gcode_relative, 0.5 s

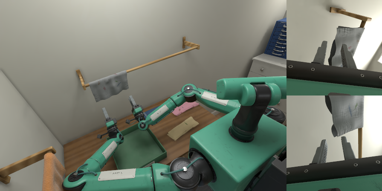R 675 214 1125, 80 0 60, -60 0 80, 33. L 675 411 1117, 80 0 60, -60 1 80, 33. Base. Camera -105 431 1730, 74 -30 -60, -46 -88 -13

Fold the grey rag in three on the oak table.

T1 G91 G1 X20.2 Y2.6 Z27.1 A0.3 B-10.3 C0.0 S32.6
T2 G91 G1 X21.1 Y2.0 Z23.7 A-0.2 B-10.5 C0.2 S32.5
